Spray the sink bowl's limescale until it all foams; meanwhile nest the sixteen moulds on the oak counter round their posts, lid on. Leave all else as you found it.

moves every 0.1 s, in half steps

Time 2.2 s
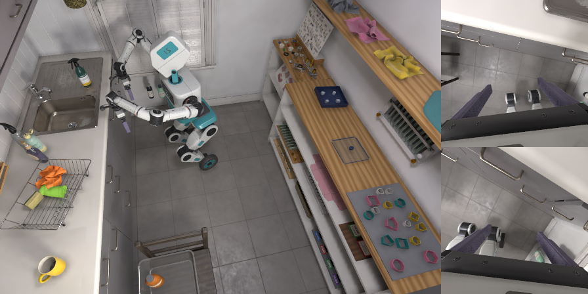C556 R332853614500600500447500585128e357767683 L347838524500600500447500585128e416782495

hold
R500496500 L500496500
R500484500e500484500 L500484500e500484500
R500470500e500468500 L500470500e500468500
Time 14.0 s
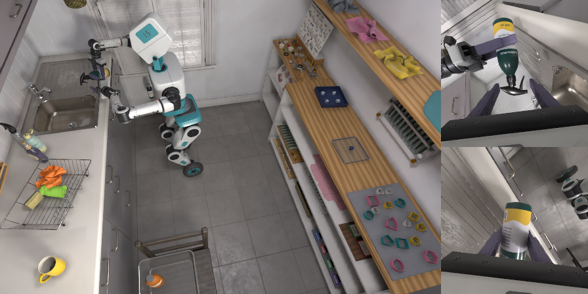C556 R280825629484597484587507450059e338785692 L277806598421509561482591463084e368778496

R502496496496494494500 L480502516500500502500
R504494494492490486500 L457504533
R502496496 L451506539
L455506535
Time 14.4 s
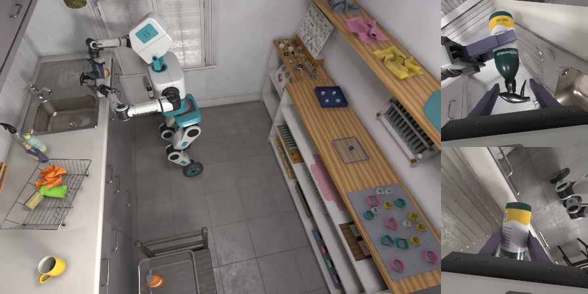C556 R280825628491598480589499454059e337785691 L269807605421509561481591463084e365782503

L462504529
L468504526502498500500
L476502520
L486500514
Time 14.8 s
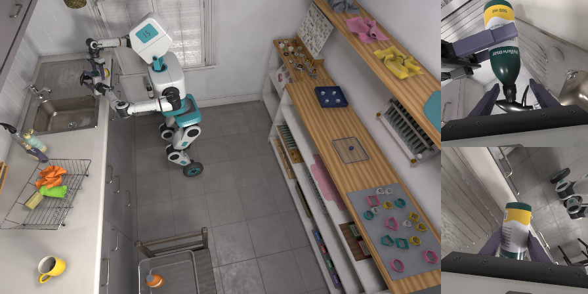C556 R280825628490598480589500454059e337785691 L262808610421508561481591463084e363785512

R502496500 L494500504
L498500500
hold
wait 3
L502498500
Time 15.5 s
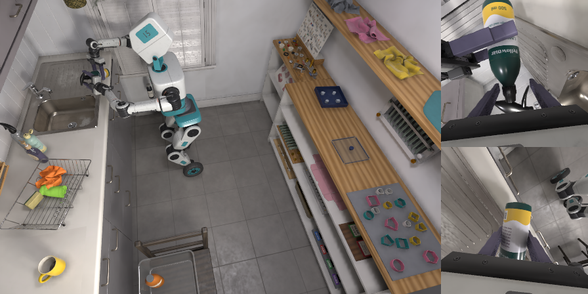C556 R280825628490598480589500454059e337785691 L262808610421508560481591463084e363786513

hold
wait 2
L500500500500500500460
L502500500500500500460
L502500500500500500460
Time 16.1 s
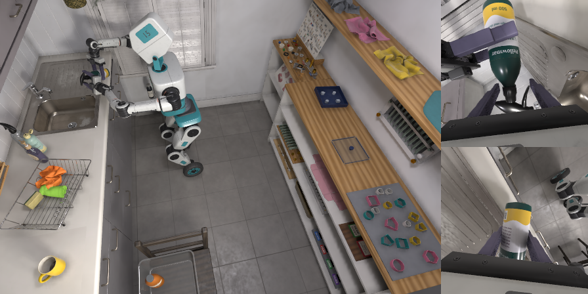C556 R280825628490598480589500454059e337785691 L262808610421508560481591463084e363786513

hold
L500498500
L502496502500502502476
hold
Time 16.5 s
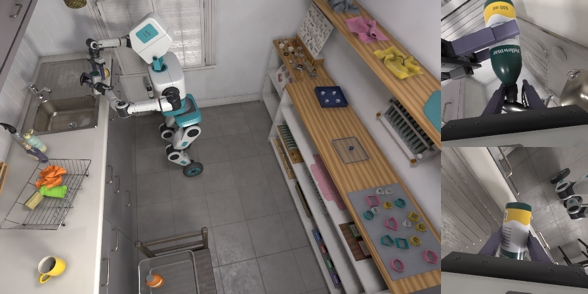C556 R280825628490598481589500454059e337785691 L262807611421508561481591463047e363786513

hold
hold
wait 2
L500504500498500500493
L500504500498500500504
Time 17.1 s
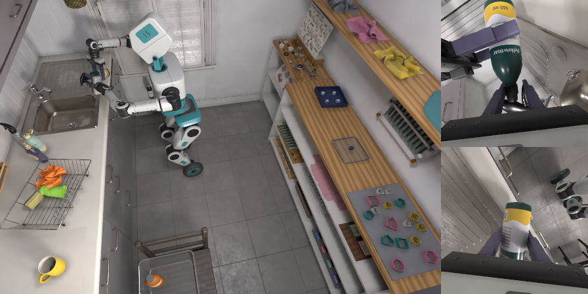C556 R280825628491598481589500454059e337785690 L262807611421508561481591464045e363786513

hold
hold
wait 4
R506494474 L506504472498500500523
R511494450 L511504448
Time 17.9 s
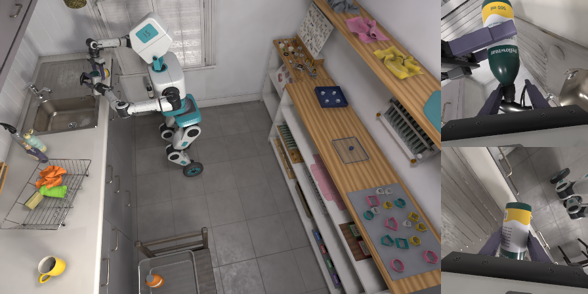C556 R281824626490598480589500454059e336785690 L262808608421508561481591463068e363786511

R513498444 L515496448
R511498458 L509498458e513496460
R504498478 L504498478e506494480
R502498494
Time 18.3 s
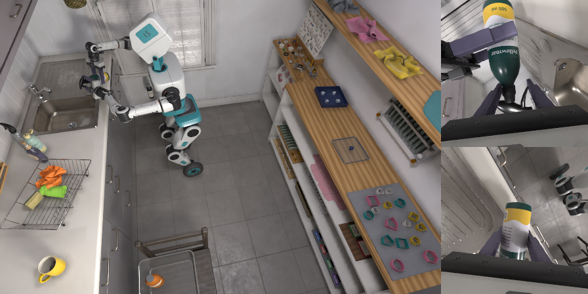C556 R283824617490598480589500454059e333785685 L264807599421508561481591463069e365785503

hold
hold
L500500500502500500472
hold
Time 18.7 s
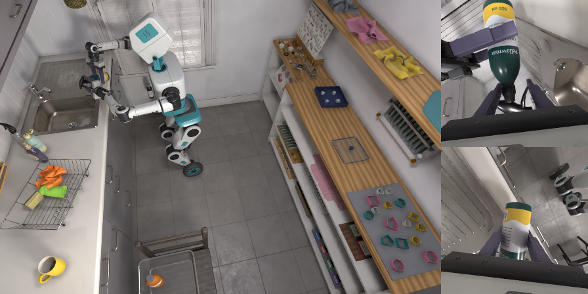C556 R283825617490598480589500454059e333785685 L264808599421508561481591463069e365785503

hold
hold
hold
hold
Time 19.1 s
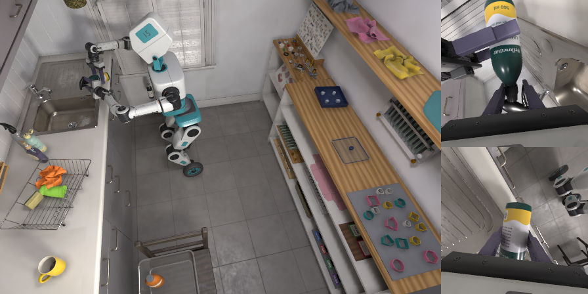C556 R283825617491598481589500454059e333785685 L264807600421508561481591464046e365786503

L500502498498498500493
L500504498498498500504
R500494500498500500500
R500494500
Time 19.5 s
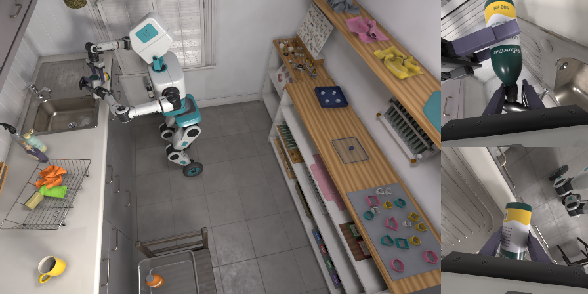C556 R283825617491598481589499454059e333785685 L264807600421508560481591463046e365785503

hold
hold
hold
R506494474 L506504472498500500523
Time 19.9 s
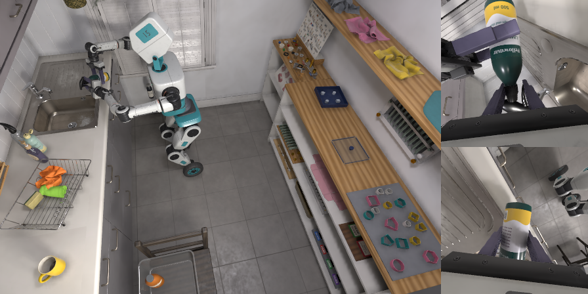C556 R283825617491598481589499454059e333785685 L264807600421508560481591463046e365785503

R511494450 L511504448
R513498444 L515498448
R509498458 L509500458
R506498478 L506500478
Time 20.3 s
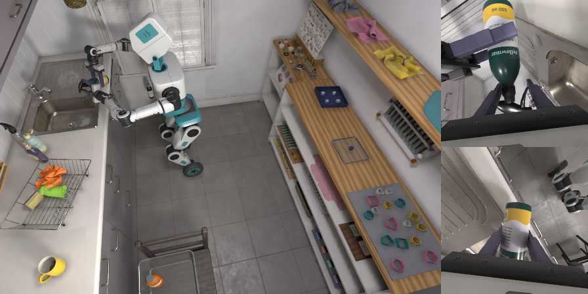C556 R285824607491598481589499454059e329786679 L266808589421509560481591463069e369785494

hold
hold
hold
L500500500500500502472
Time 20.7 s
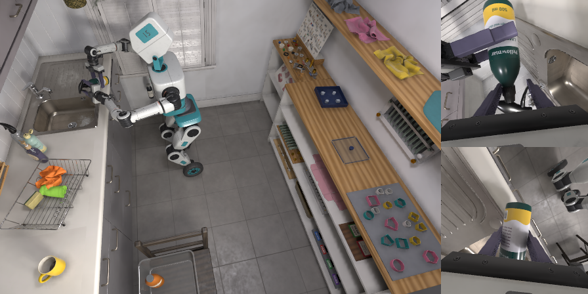C556 R285825606491598480589499454059e329786679 L267808588421509560481591463069e369786493

hold
hold
hold
hold
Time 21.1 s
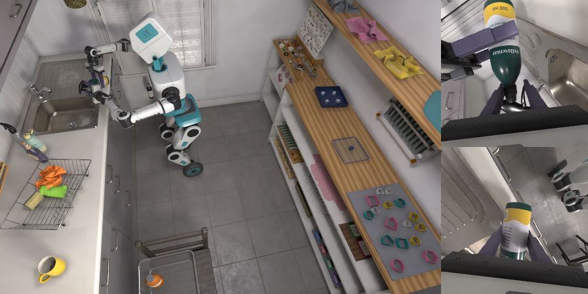C556 R285825606491598481589499454059e329786678 L267807589421507561480591463046e370786493

L498504496500500498500
hold
L500504498500500500493
L500504498500500500504
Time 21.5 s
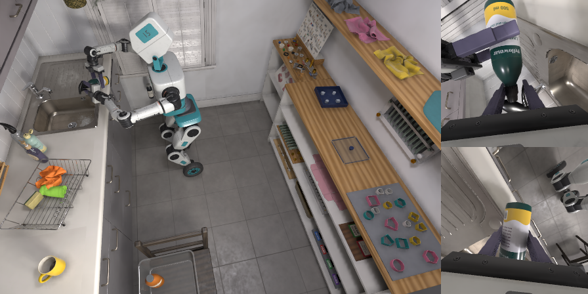C556 R285825606492598481589499454059e328786678 L267807589421508561480591463045e370787493

hold
hold
hold
hold
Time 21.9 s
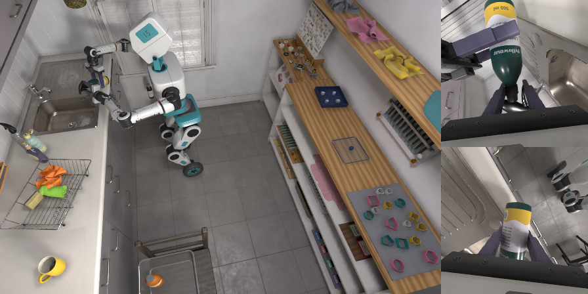C556 R285825606492598481589499454059e328786678 L267807589421507561480591463046e370787493

L500504496498500500540
L500504496498500500540
L502498504500500500540
L500500502500498500535
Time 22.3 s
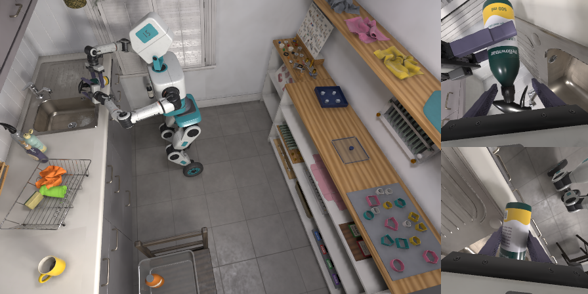C556 R285824606491598480589499454059e329786679 L267807588421508561480591463107e370787493

hold
L502500500
L516498488
L543496467
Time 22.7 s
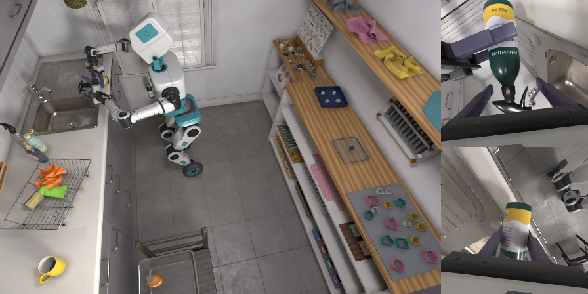C556 R285825606491598480589499454059e329786679 L268808588421508560481591462120e370786492

R494492500498498502500 L565488445504500498500
R484484504490498504500 L575482429508496494500e553474421
R472476508482498506500 L565476427518488490500e555476427
R462470509476498510500 L543468435532480482500
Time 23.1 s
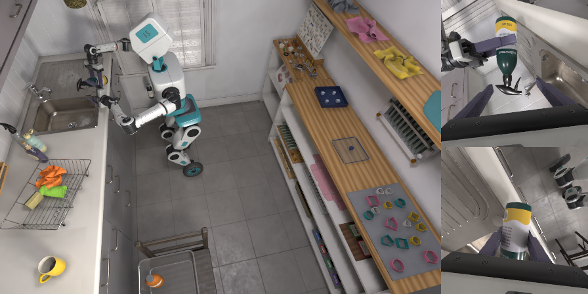C556 R282823606490596475589498455059e330786681 L281805575419508558484593466120e381781477

R458470509472496512500 L525466438540474477500
R458472511470496512500 L517462436542472475500
R458472511472498512500 L515460436544472477500
R458474511474498512500 L515462436544470479500e524482480
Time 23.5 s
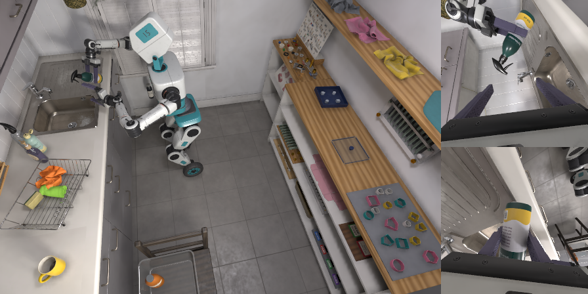C556 R272817609482586453591496459059e335788688 L287796560409507542507600499120e388779469

R460478511474498512500e520506524 L517466438542468477500e520478484
R462480513474498512500 L519466438542470477500e522484484
R464484513474500512500 L519466438542470479500e520486486
R466488513474500512500 L519468436542468481500e518482488
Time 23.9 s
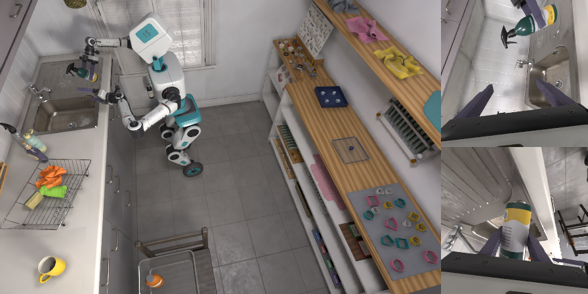C556 R263813611476573436592495461059e339789692 L291789546403512523520592534120e393775466

R466490515474500512500 L523468438540468481500e516480492
R466492515474500514500 L525468440540468481500
R468494516476502514500 L527472440542466481500
R470498518476502512500 L531474440542466481500
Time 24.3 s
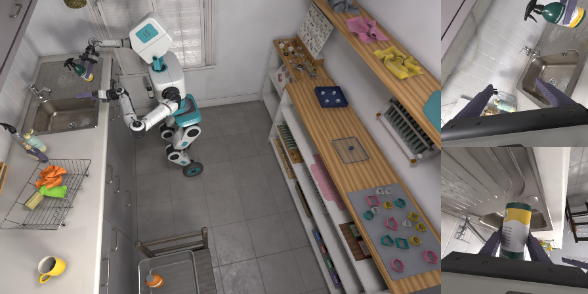C556 R257812614471559424592496462059e343793696 L295783535402521506520576562120e397771464

R470502518476502512500 L535476441542466481500
R472506518476504514500 L539476441542466483500e518478494
R472508518476504514500 L543478443540464485500e520474492
R474510520478504514500 L547480443540464487500
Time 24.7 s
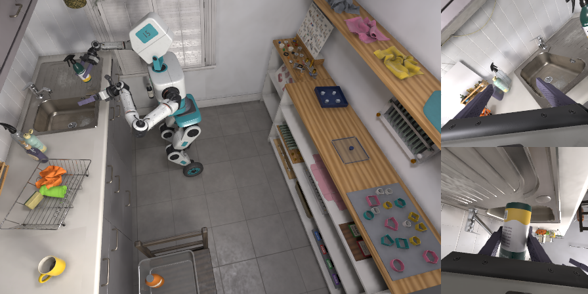C556 R249813618464538415592498460059e345799697 L305777520408536489507545589120e401767462

R476514518478504514500 L551482443542464487500
R480520516480506512500 L557484445542464489500
R486524514484504508500 L557488451540466491500
R492526508 L553490459536470493500
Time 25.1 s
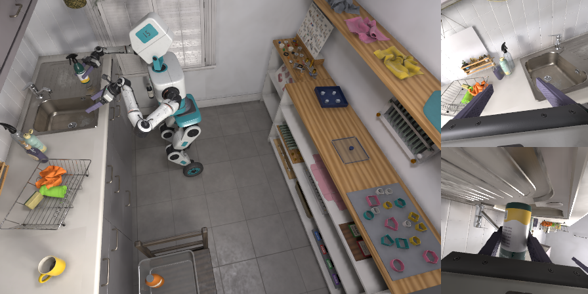C556 R244818622458521412590499457059e347806695 L317774509415549479485515598120e407765460

R498526502 L543492467528474494500
R500524498 L532496476518482498500
R502522500 L522498484510490500500
R502518500 L512500492
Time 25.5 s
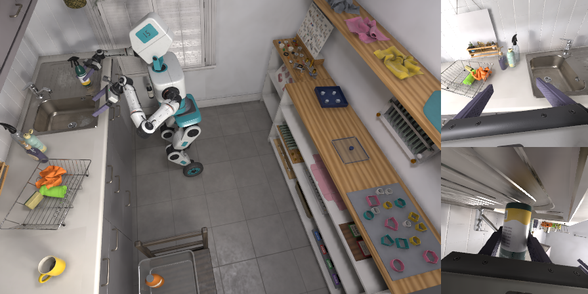C556 R244824622458521412590499457059e347809694 L324773503419554476471500596120e411764458

R500510500 L506500496
L502500498500500500500
hold
hold
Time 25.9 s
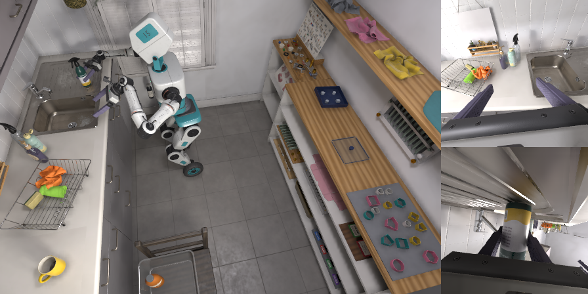C556 R244825622458521412590499457059e346809694 L325773503420554476471500596120e411765458

R502502500500500502540
R502502500500500502540
R500502500500500500540
R500502500500500498540
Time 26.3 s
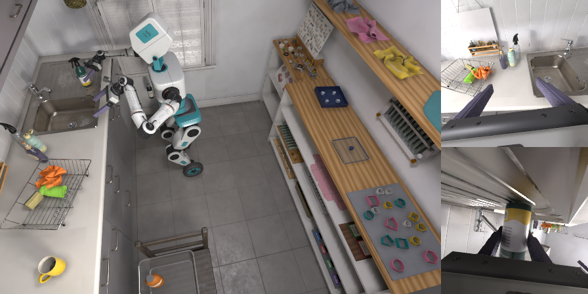C556 R244825622458521412590500457069e347809694 L325773503420554476471500596120e411765458

R500500500498500500531
hold
R502500504500500500500
R514492526
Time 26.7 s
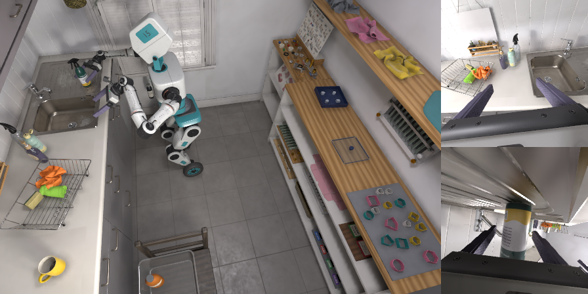C556 R244825623458520412590500457100e347809694 L325773503420554476471500596120e411765458

R527480554
R541468583
R549464593502498498500
R551466569516492488500
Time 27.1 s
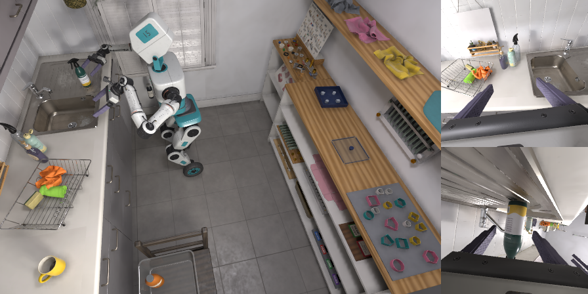C556 R252819639458521412590500457100e355802704 L325773503420554476471500596120e411765458

R553470535532484476500
R568470501540482473500
R584470477542484473500 L500500500
R597470457540488477500
